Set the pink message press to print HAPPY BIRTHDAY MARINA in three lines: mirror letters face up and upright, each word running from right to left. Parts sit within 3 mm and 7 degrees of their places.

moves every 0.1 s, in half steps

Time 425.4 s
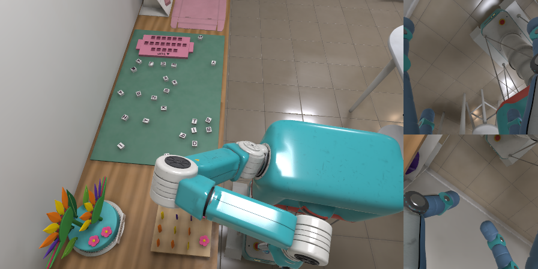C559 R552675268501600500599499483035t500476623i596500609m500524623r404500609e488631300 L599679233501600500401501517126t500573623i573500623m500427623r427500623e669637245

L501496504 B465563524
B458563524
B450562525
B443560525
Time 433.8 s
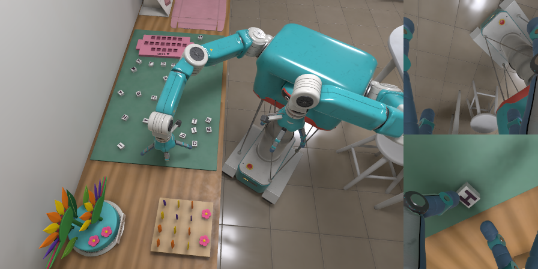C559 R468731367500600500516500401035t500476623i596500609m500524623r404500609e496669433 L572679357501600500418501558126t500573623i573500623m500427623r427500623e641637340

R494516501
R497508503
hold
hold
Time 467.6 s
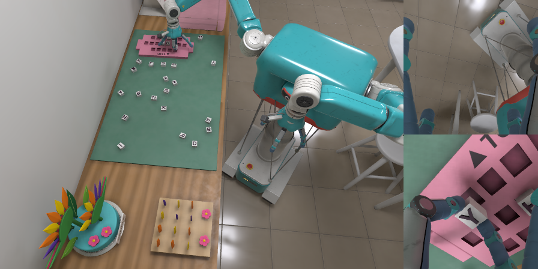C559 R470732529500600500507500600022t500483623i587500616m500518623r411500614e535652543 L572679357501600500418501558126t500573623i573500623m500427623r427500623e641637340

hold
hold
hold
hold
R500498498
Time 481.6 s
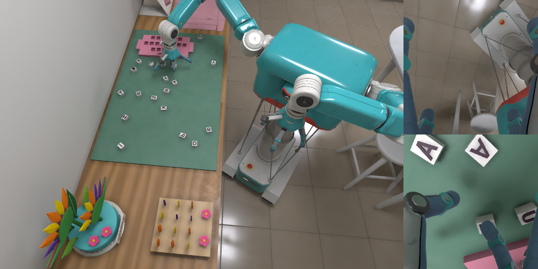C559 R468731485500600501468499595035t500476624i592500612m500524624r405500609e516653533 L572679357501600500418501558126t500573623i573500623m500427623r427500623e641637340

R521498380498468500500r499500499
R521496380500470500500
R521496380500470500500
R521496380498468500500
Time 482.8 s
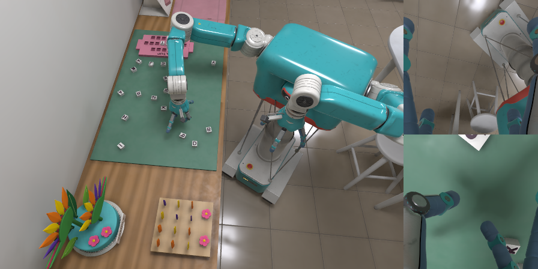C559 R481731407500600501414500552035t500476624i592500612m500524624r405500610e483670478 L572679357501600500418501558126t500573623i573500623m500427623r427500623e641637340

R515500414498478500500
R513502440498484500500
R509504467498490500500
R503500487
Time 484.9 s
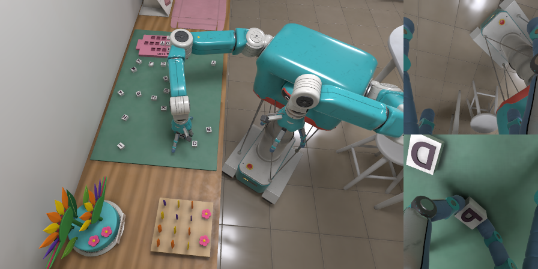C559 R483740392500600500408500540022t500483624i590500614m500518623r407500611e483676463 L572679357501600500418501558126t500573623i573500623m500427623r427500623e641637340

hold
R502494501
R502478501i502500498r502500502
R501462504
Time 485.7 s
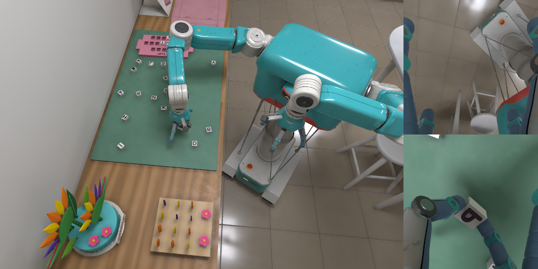C559 R481731401500600500412500547022t500483624i588500615m500518623r410500614e483671473 L572679357501600500418501558126t500573623i573500623m500427623r427500623e641637340

R475498615500528500500r501500500
R475498621500530500500
R475498623502532500500
R475498623501532498500
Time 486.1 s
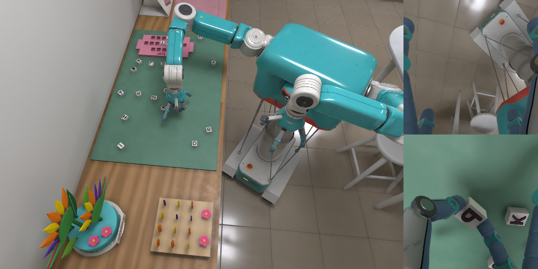C559 R476731423499600500422500563022t500483624i588500615m500518623r411500614e486667497 L572679357501600500418501558126t500573623i573500623m500427623r427500623e641637340

R475498623500532498500
R475498621500530500500
R473498621500530500500
R473500621500532500500
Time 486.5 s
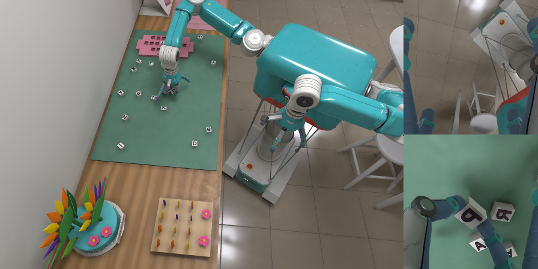C559 R471731450500600500439500579022t500483624i588500615m500518623r411500614e498660517 L572679357501600500418501558126t500573623i573500623m500427623r427500623e641637340

R473500621500532500500e561476566
R475498621502530500500
R475498621500530500500
R473498623500532500500
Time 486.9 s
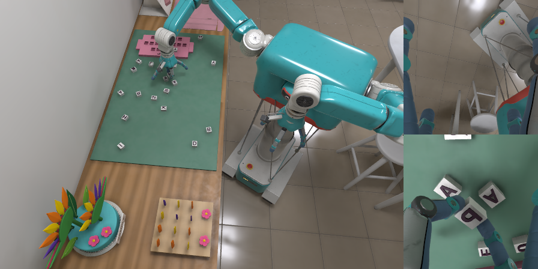C559 R465731479500600500462500593022t500483624i588500615m500518623r411500614e511655530 L572679357501600500418501558126t500573623i573500623m500427623r427500623e641637340

R473498623502532500500
R473498621502530500500
R473500621500530500500
R475498621500530500500e524502517
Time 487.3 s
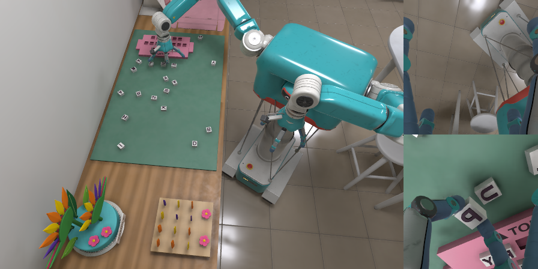C559 R459731506500600500485500599022t500483624i588500615m500518623r411500614e519652535 L572679357501600500418501558126t500573623i573500623m500427623r427500623e641637340

R477498612502528500500
R478498598500526500500
R483502576500520500500
R489504552502512501500
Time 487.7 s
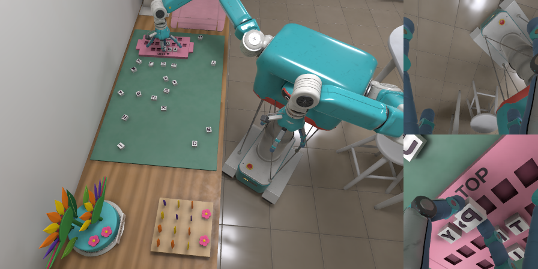C559 R454731527500600500504500600022t500483624i588500615m500518623r411500614e521653536 L572679357501600500418501558126t500573623i573500623m500427623r427500623e641637340

R496504526502506501500
hold
R500498500
hold
hold
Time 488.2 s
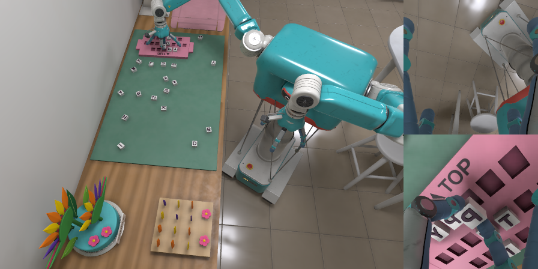C559 R454732530500600501506499600022t500483624i588500615m500518623r411500614e521653536 L572679357501600500418501558126t500573623i573500623m500427623r427500623e641637340

R500506498
R500512498
R500514498
R500512500
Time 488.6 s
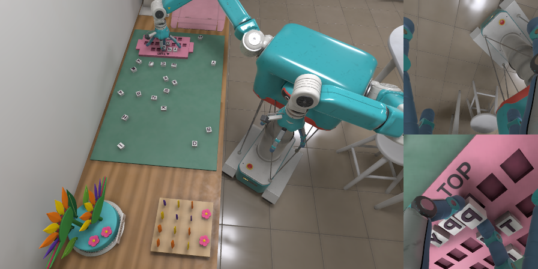C559 R454734530500600501506499600022t500483624i588500615m500518623r411500614e520653536 L572679357501600500418501558126t500573623i573500623m500427623r427500623e641637340

R500508502
R500506502
hold
R502500500t500504498m500496499
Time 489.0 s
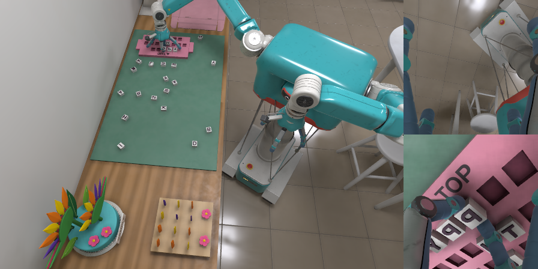C559 R454736530500600501506499600022t500483624i588500615m500518623r411500614e519654536 L572679357501600500418501558126t500573623i573500623m500427623r427500623e641637340

hold
hold
Rt500502499i503500498m500497499
Rt500501500i501500499m500499500
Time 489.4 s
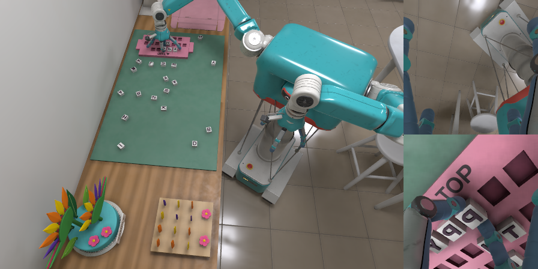C559 R454736530500600501506499600022t500484623i588500615m500519624r411500614e519654536 L572679357501600500418501558126t500573623i573500623m500427623r427500623e641637340

Rt500499500i501500500m500501500
Rt500497500m500502500
Rt500496500i499500501m500503499
Rt500496500m500503499
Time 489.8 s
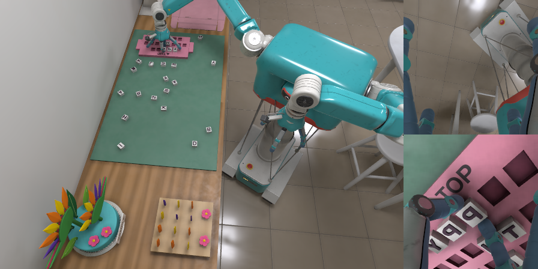C559 R454736530500600501506499600027t500481623i588500615m500521624r411500614e519654536 L572679357501600500418501558126t500573623i573500623m500427623r427500623e641637340

Rt500497500i504500497r497500498
Ri505500496m500501500r496500497
R500494500t500498500i506500495m500502500r494500496
R500482500m500501500r495500496
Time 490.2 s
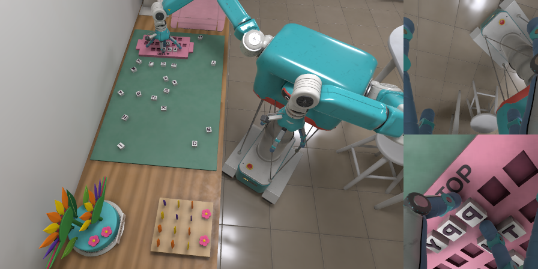C559 R454736529500600501506499600032t500478623i592500613m500523623r408500611e519654536 L572679357501600500418501558126t500573623i573500623m500427623r427500623e641637340

R500468498t500498500m500501500
R494472483500498500500i503500497m500501500
R489482461500494500500i503500497r499500499
R478492433500488500500i503500497
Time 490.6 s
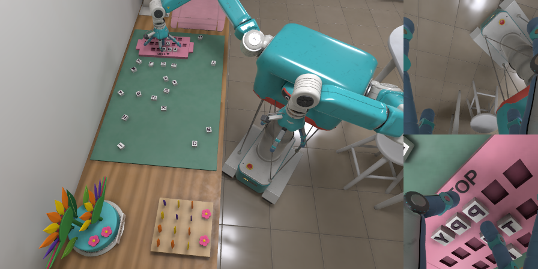C559 R452731525499600501504499600035t500476623i593500612m500524623r405500609e519653535 L572679357501600500418501558126t500573623i573500623m500427623r427500623e641637340

R471496410500484500500i502500498e460516478
R465498395500482500500
R464496389500482500500i502500498
R464498389500482500500i502500498
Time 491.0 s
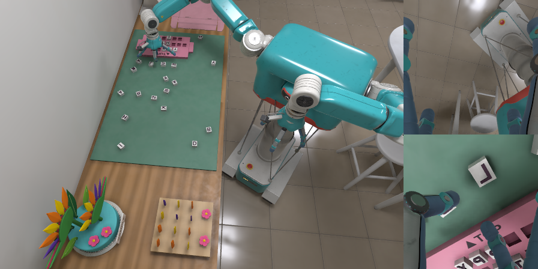C559 R445731504500600501492499600035t500476623i592500613m500524623r404500609e509656529 L572679357501600500418501558126t500573623i573500623m500427623r427500623e641637340

R464498389500480500500i502500498
R463496387498480500500
R464496389498482500500
R464496389500482500500i504500497
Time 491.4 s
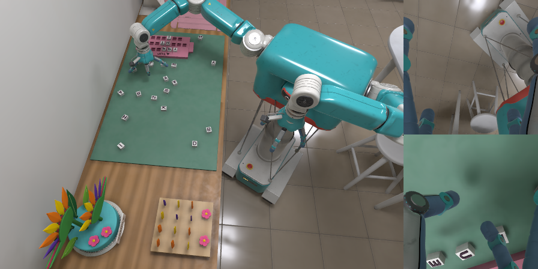C559 R437731480500600500478500597035t500476623i590500614m500524623r404500609e496662516 L572679357501600500418501558126t500573623i573500623m500427623r427500623e641637340

R464496389500482502500
R466496397499482502500e457524420
R471496410498484500500i503500497
R478498433500488500500i503500497
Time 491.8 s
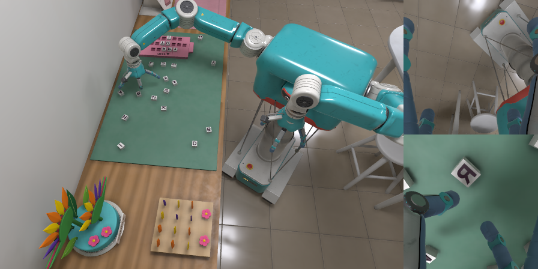C559 R429731458500600500465500594035t500476623i594500611m500524623r404500609e487667499 L572679357501600500418501558126t500573623i573500623m500427623r427500623e641638340

R486506456500492500500i503500497
R493504479
hold
hold
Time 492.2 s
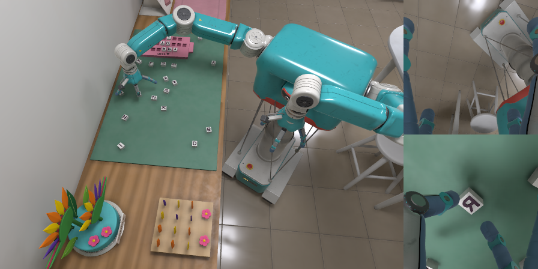C559 R427732451501600500462500592035t500476623i593500611m500524623r404500609e485670493 L572679357501600500418501558126t500573623i573500623m500427623r427500623e641638340

hold
hold
R503512503500500502500
R504528507
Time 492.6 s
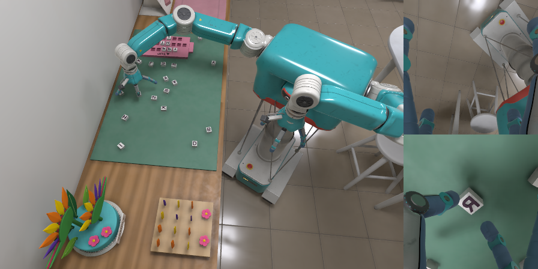C559 R427733451500600500462500592035t500476623i593500611m500524623r404500609e485670494 L572679357501600500418501558126t500573623i573500623m500427623r427500623e641638340

R504534507
R503528503t500504500m500496500
R502514500t500509500m500491500
Rt500503499i502500498m500496499r500500501
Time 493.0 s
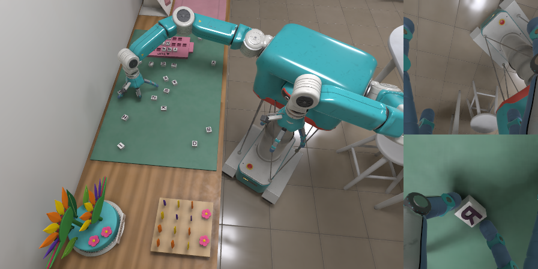C559 R428739452500600500462500592028t500480623i593500611m500521623r404500609e485672494 L572679357501600500418501558126t500573623i573500623m500427623r427500623e641638340

R500498502t500503500i503500497m500497500r499500500
Rm500498499
Rt500504499i502500498m500496499r503500502
Rt500503499i501500499
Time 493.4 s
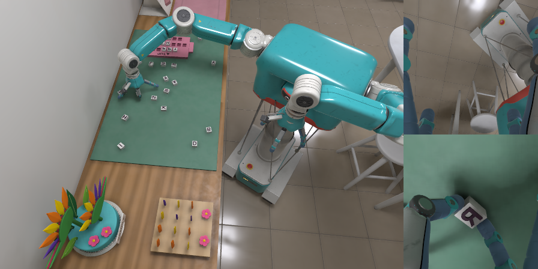C559 R428740452500600500462500592023t500482623i593500612m500518623r404500609e485672494 L572679357501600500418501558126t500573623i573500623m500427623r427500623e641638340

Rr503500502
Ri501500499m500496499
Ri501500499
Rr497500498
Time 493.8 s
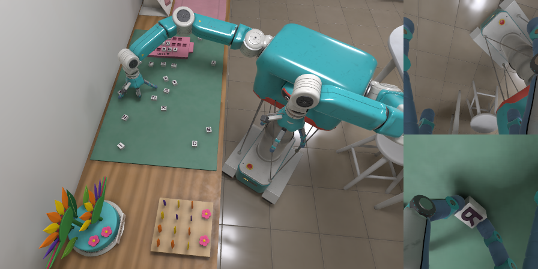C559 R428740452499600500462500592022t500482623i590500613m500518623r411500614e485672494 L572679357501600500418501558126t500573623i573500623m500427623r427500623e641638340

R500494500
R500478500
R503462503
R505456521500502500500
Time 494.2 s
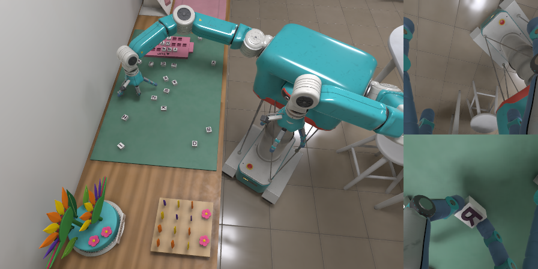C559 R428735453499600500462500592022t500482623i590500614m500518623r408500613e485670494 L572679357501600500418501558126t500573623i573500623m500427623r427500623e641638340

R508462541500506498500
R512476569500510498500
R517492591500514500500
R519498607500516500500
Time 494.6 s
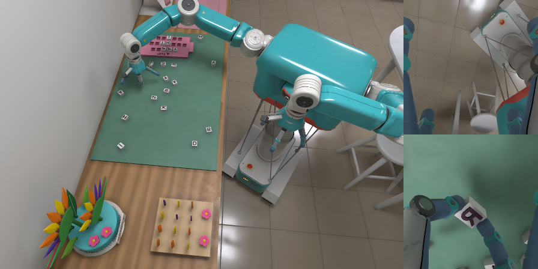C559 R430731469500600500470500595022t500482623i590500614m500518623r408500613e489666505 L572679357501600500418501558126t500573623i573500623m500427623r427500623e641638340

R520498612500516500500
R519498615500516500500
R518500613500516498500
R518500613500516498500
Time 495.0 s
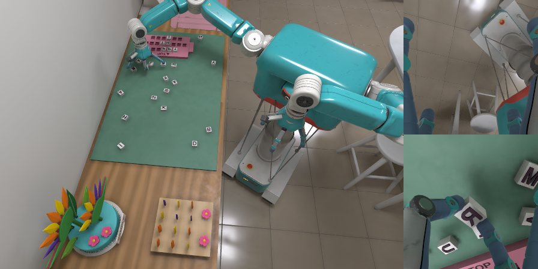C559 R434731493500600500481500598022t500482623i590500614m500518623r408500613e498661518 L572679357501600500418501558126t500573623i573500623m500427623r427500623e641638340

R518498613500516500500
R520498614500516500500
R520498612500516500500e535488535
R518498613500516500500
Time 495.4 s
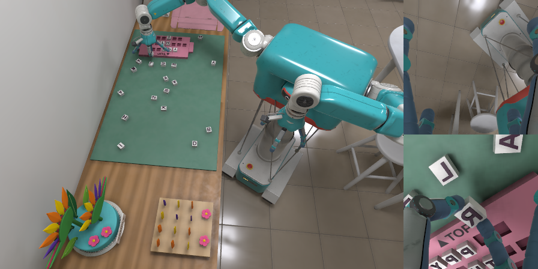C559 R439731517500600500493500600022t500482623i590500614m500518623r408500613e506657526 L572679357501600500418501558126t500573623i573500623m500427623r427500623e641637340

R518500611500516500500
R516500605502516500500
R515498591500514500500
R512500569500510500500
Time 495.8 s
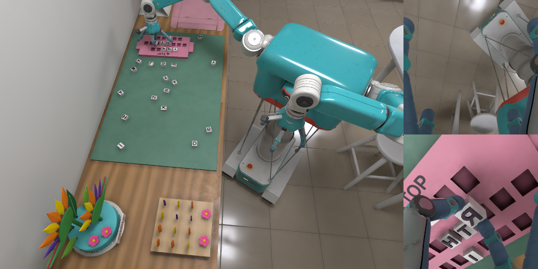C559 R442731538500600500504500600022t500482623i590500614m500518623r408500613e510656530 L572679357501600500418501558126t500573623i573500623m500427623r427500623e641637340

R509504547
R503502524502502500500
hold
R500498500
hold
